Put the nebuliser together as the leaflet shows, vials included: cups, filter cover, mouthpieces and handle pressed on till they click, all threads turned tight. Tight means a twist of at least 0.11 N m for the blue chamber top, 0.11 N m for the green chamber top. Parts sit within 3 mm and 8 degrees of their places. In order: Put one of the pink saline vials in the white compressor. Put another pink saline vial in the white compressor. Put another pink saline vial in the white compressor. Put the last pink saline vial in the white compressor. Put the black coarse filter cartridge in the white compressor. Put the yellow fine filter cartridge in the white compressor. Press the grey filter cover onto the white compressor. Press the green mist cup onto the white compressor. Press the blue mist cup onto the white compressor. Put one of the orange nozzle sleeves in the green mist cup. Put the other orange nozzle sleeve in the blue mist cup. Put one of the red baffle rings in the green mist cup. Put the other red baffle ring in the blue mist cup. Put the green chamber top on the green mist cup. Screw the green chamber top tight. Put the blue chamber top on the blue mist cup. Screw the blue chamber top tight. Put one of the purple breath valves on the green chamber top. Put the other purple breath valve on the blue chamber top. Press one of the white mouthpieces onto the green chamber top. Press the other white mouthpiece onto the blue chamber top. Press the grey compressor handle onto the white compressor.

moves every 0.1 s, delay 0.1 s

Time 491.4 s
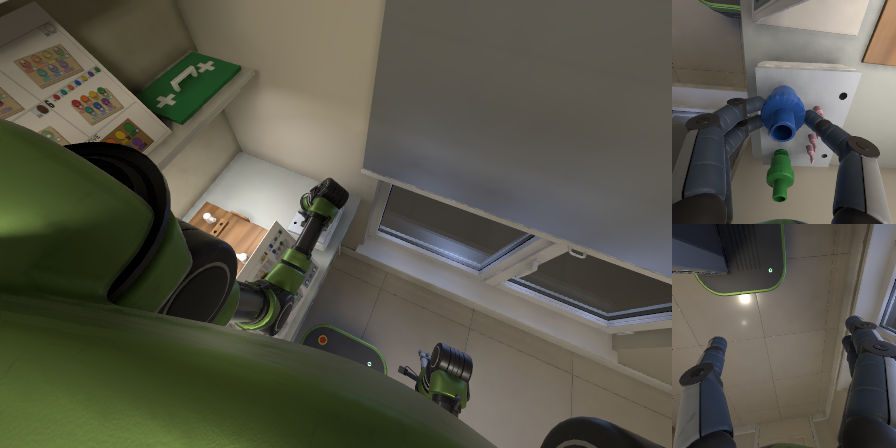C563 R563732237504599510542489590126t500425646i512574647m488574647e534642175 L482711362501600500417501556041t500530645i512472646m488472646e459656275 E525562

L500500498500570500500i500509498
L500500498501572500500t500489498i500508499m500506499
L500500499502570500500t500491498i500506499m500504499
L499500499502552500500t500496500i500502500m500501500
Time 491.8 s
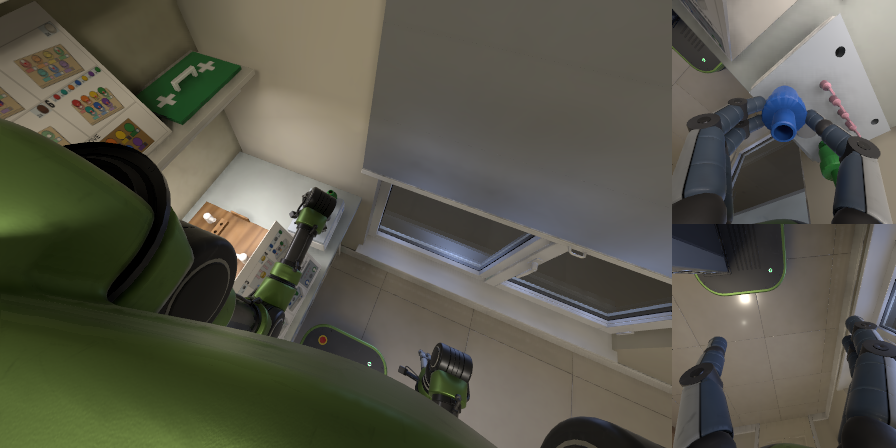C563 R563732237504599510542489590126t500425646i512574647m488574647e535642175 L483711362500600498480502598041t500531645i512472646m488472647e455657265 E525562

L499500499502530500500t500500499i500499500m500499500
Lt500501500i500498500m500498500
L499501499501502499500t500502500i500496500m500496500
L500500500500483499500t500502500m500496500
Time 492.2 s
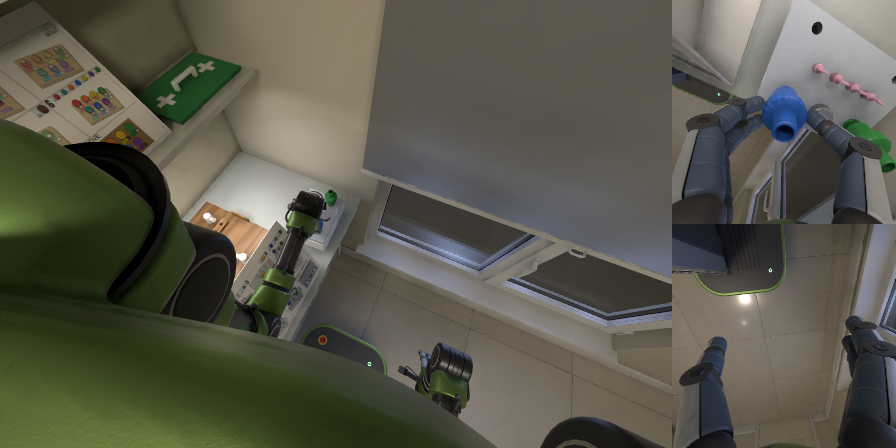C563 R563732237504599510542489590126t500425646i512574647m488574647e534642175 L482711362500600500505500600045t500533645i512470646m488470647e454657263 E525562

L500500499500461500500t500502500
L500500500500443500500t500502500
L500499501501433501500i500499500
L500498502501428501500
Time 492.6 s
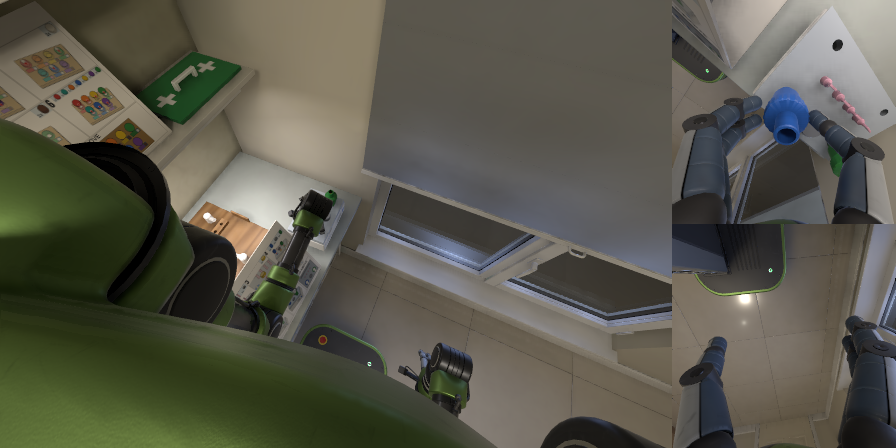C563 R563732237505599510542489590126t500425646i512574647m488574647e534642175 L482711362501600499455501589051t500535645i512468646m488468647e455657268 E525562

L500498502501426501500
L500499501501425501500t500499500i500499500m500498500
L500499501500426501500i500501500m500502500
L500498500500442501500t500495500i500504500m500505500
